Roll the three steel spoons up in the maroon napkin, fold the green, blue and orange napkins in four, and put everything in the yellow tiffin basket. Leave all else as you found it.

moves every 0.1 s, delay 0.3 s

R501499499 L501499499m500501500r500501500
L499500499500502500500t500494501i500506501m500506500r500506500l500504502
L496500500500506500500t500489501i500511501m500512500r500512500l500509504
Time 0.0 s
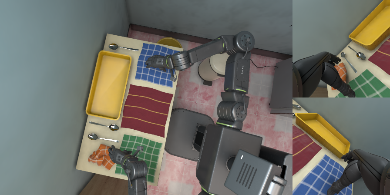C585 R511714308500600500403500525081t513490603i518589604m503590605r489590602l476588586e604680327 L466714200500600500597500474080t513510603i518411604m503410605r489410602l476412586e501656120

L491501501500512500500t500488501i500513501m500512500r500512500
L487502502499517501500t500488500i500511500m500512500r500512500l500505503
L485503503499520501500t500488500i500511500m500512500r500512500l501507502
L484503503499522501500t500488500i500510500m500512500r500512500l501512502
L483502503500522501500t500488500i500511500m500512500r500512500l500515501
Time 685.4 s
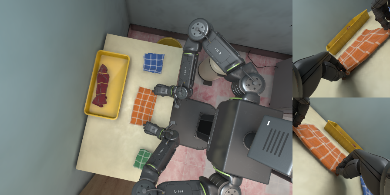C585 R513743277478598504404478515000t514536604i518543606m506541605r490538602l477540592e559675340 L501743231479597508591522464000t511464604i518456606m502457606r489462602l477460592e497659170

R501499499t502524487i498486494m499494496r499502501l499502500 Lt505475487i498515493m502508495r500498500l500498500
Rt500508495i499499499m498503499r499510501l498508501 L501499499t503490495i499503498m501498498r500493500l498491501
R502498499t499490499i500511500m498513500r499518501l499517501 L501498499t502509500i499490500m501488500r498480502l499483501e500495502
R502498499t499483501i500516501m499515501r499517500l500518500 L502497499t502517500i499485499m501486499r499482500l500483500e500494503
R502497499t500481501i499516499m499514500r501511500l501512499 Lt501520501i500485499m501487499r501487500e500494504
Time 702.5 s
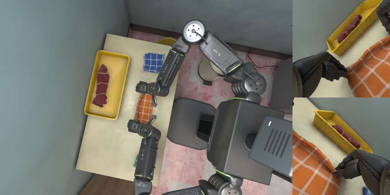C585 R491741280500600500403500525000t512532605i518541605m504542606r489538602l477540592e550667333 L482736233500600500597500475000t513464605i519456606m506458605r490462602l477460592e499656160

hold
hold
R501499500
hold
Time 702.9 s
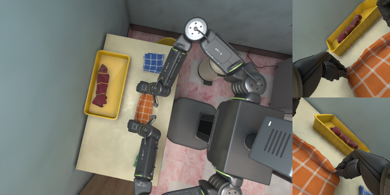C585 R492737279500600500403500525000t512532605i518541605m504542606r489538602l477540592e551664334 L482736233500600500597500475000t513464605i519456606m506458605r490462602l477460592e499656160

hold
R502494499 L502495499
R503488499501501501500 L502489499500500501500
R505481499501501502500 L503481499501500502500
R506476499501500503500 L504475499501500503500
R506472499501500503500 L504472499501500503500
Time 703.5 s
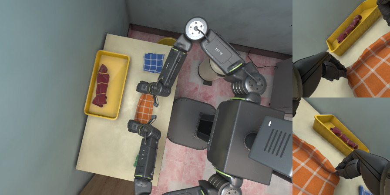C585 R492736279500600500403500525000t512532605i518541605m504542606r489538602l477540592e551663334 L482736233500600500597500475000t513464605i519456606m506458605r490462602l477460592e499656160

R505471498501500503500 L503470499501500503500e504483495
R504470499501500503500e505484503 L503471499501500503500e504482496
R503471499501500503500e505482503 L501470500501500503500
R501470500501500504500e505477502 L499470500501500503500
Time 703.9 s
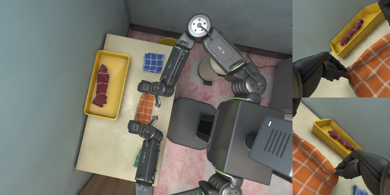C585 R494728279497600501403497526000t512532605i518541605m504542606r489538602l477540592e552661336 L483728233497600501597503475000t513464605i519456606m506458605r490462602l477460592e500653158

R499470500e503474498 L497471501501500503500
R496471501501500503500e503475498 L496471501501500504500
R494471501501500503500e503479498 L494471501
R492472502501500503500 L492472502500500503500
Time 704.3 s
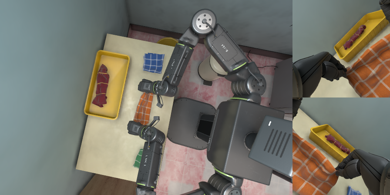C585 R494719279493600502404493526000t512532605i518541605m504542606r489538602l477540592e554655336 L482719233494600502597507475000t513464605i519456606m506458605r490462602l477460592e501647157

R491472502501500503500 L490472503500500503500
R489473503501500503500 L489473503501500503500
R488473503501500503500 L488474503501500503500
R487474504500500503500 L487475503501500503500
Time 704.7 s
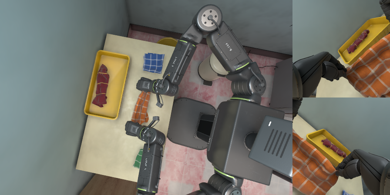C585 R492710279490599503404490525000t512532605i518541605m504542606r489538602l477540592e555648336 L480709234490599502596510475000t513464605i519456606m506458605r490462602l477460592e503642155

R486475504500500503500 L485475504501500503500
R484476504501500503500e500489497 L484476504501500503500
R483478504501500503500 L483477505501500503500
R483480504 L484480504
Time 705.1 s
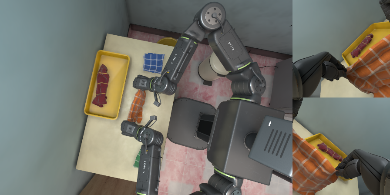C585 R488701281487599503404487525000t512532605i518541605m504542606r489538602l477540592e556644336 L476701235487599503596513475000t513464605i519456606m506458605r490462602l477460592e504639154

R486483504500500502500 L486483503500500502500e502492504
R489486503 L489486503
R492489502 L492489502500500502500
R496493501
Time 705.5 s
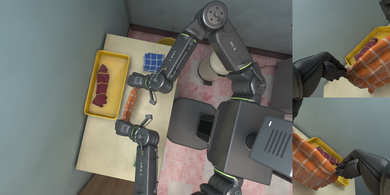C585 R482694282485599504405484525000t512533605i518541605m504542606r489538602l477540592e556641335 L470694236485599504595516475000t513464605i519456606m506458605r490462602l477460592e505636155

R498496500 L498497500
hold
hold
hold
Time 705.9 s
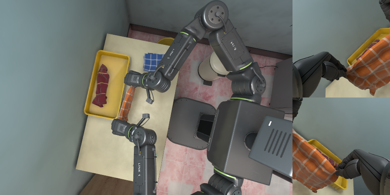C585 R479691283484599504405483525000t512533605i518541605m504542606r489538602l477540592e556640334 L467691237483598504595517475000t513464605i519456606m506458605r490462602l477460592e505634155

hold
hold
hold
hold
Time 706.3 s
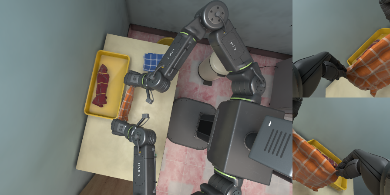C585 R479691283484599504405483525000t512533605i518541605m504542606r489538602l477540592e556640334 L467691237483598504595518475000t513464605i519456606m506458605r490462602l477460592e505634155

hold
hold
hold
hold
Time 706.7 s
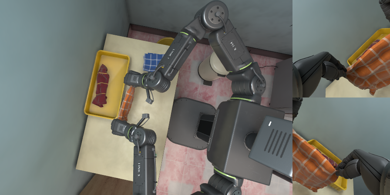C585 R479691283484599504405483525000t512533605i518541605m504542606r489538602l477540592e556640334 L467691237483598504595518475000t513464605i519456606m506458605r490462602l477460592e505634155

hold
hold
hold
hold
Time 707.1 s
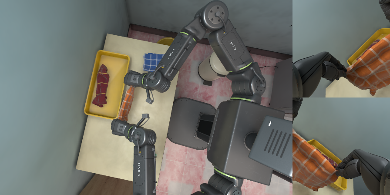C585 R479691283484599504405483525000t512533605i518541605m504542606r489538602l477540592e556640334 L467691237483598504595518475000t513464605i519456606m506458605r490462602l477460592e505634155

hold
hold
hold
R498502501 L498501500
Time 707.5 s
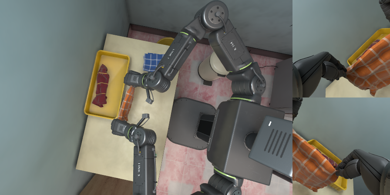C585 R479691283484599504405483525000t512533605i518541605m504542606r489538602l477540592e556640334 L467691237483598504595518475000t513464605i519456606m506458605r490462602l477460592e505634155

R496504501 L496504501
R495509501 L495509501
R496513501 L497513501
R502515499 L503515499
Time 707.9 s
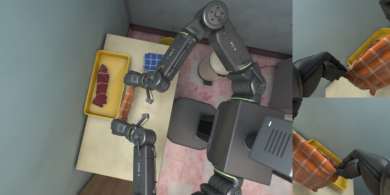C585 R478691283484599504405483525000t512533605i518541605m504542606r489538602l477540592e556640334 L466691237483598504595518475000t513464605i519456606m506458605r490462602l477460592e505634155

R509514498 L509514498
R515512496 L514513496
R518511495e502502502 L517511495
R519510495 L519510495
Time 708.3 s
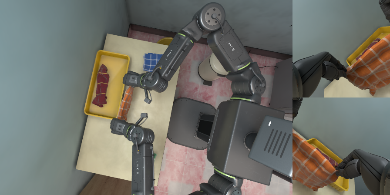C585 R477696283484599504405483525000t512533605i518541605m504542606r489538602l477540592e555642334 L466695238483598504595517475000t513464605i519456606m506458605r490462602l477460592e504636156

R519509495 L519509495
R519508495 L519508495500500499500e500501498
R519508495 L519508495e500501498
R519508495e502497500 L520508495e500500499
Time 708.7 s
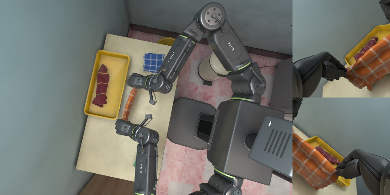C585 R483699282483599504405483525000t512533605i518541605m504542606r489538602l477540592e555643335 L471699236483598504595518475000t513464605i519456606m506458605r490462602l477460592e504638155

R520508494e501492498 L520508494e502495501
R520508494e501492498 L520508494e503490504
R520508494 L519508495e502491504
R519509495 L519509495e500497503
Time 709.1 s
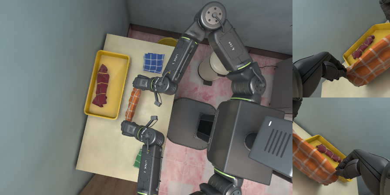C585 R489702280483599504405483525000t512533605i518541605m504542606r489538602l477540592e557644336 L477702235483599504595517475000t513464605i519456606m506458605r490462602l477460592e504639154

R518510495e499498499 L518510495e499501503
R518510495e498494496 L518510495e500497505
R518510495e498494496 L518510495e501493508
R518510495e498499497 L518510495e500494508
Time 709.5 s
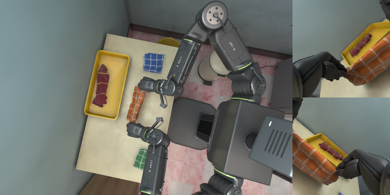C585 R495705279483599504405483525000t512533605i518541605m504542606r489538602l477540592e557642336 L483705233483599504595517475000t513464605i519456606m506458605r490462602l477460592e505636155

R518511495e497503499 L518510495e499498507
R516510496 L516510496e499500507
R514509496 L514509496e499498507
R512507497 L512507497e500495508
